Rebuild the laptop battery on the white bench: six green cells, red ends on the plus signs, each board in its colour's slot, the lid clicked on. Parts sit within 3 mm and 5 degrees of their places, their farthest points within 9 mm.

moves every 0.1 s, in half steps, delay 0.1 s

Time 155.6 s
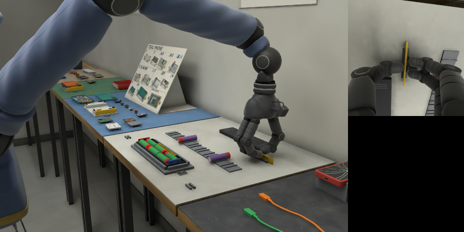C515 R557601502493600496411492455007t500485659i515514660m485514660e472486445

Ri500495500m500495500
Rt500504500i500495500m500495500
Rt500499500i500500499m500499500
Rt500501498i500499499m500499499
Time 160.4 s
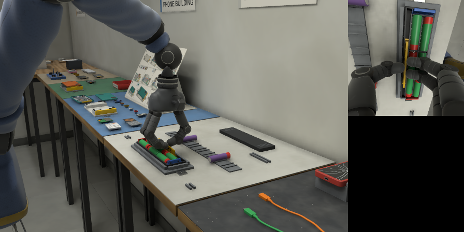C515 R490596513493600496411492456003t500485658i515511659m485511659e449480421

R504476505502500496500t500496501i500507501
R516478510505500491500m500504501
R520488512507500489500
R515500509505498493500
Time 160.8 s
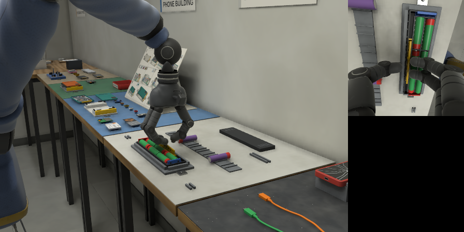C515 R493593515497600499410497456015t500480659i515518660m485518660e448479420

R504508505503498495500
R498514501
R496514501
R497516500
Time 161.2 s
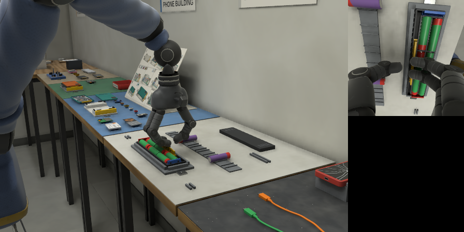C515 R495595515500600501411500455015t500480659i515518660m485517659e448481418

R497512500
Ri500500501m500502501
R497506500m500502502
Ri500500502
Rm500503503
R497496500
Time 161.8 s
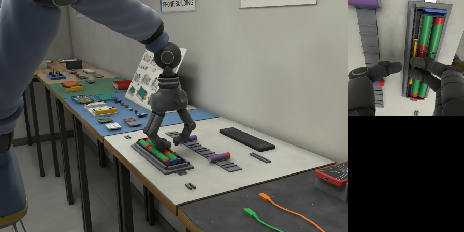C515 R494596516500600500411500455015t500480659i515518659m485517659e449481419

R497480500i500500503
R499462496m500503502
R503446487i500500499m500500499
R505450481i500500499m500499499e483496485
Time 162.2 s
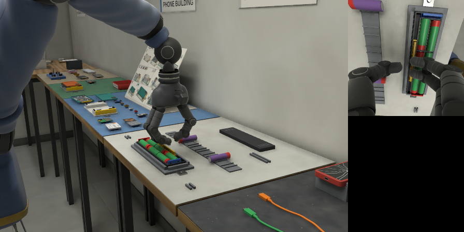C515 R495591515500600501411500455016t500480659i515518662m485520662e447480418

R506474479
R506492485
R502498493
hold
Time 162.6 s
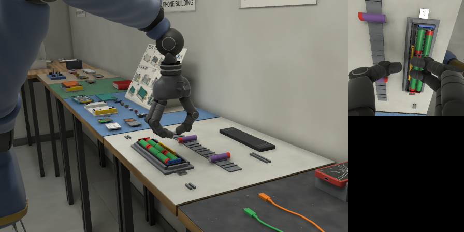C515 R497586511500600501411500455016t500480659i515518660m485519661e444480415

hold
Rt500497502i500503502m500502502
Rt500484513i500518513m500517513
Rt500459521i500544520m500544520
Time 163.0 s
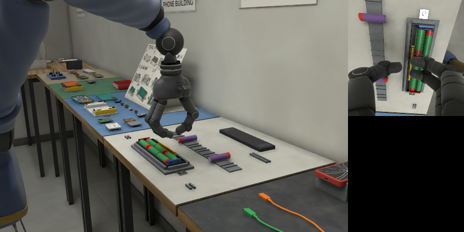C515 R496586511500600501411500455018t500479660i515519662m485520662e444479415

Rt500441516i500559515m500559515
Rt500446505i500553505m500553504
hold
Rt500484496i500515497m500515497
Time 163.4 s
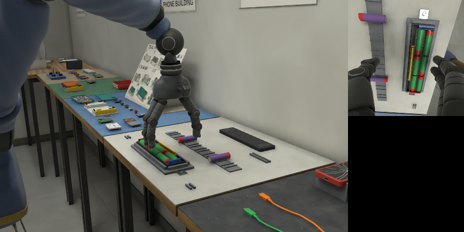C515 R497586511500600501411500455142t500417679i515582680m485581680e444479415

hold
hold
R508490507t500508500i500492500m500491500
R521484514t500513500i500488500m500487500
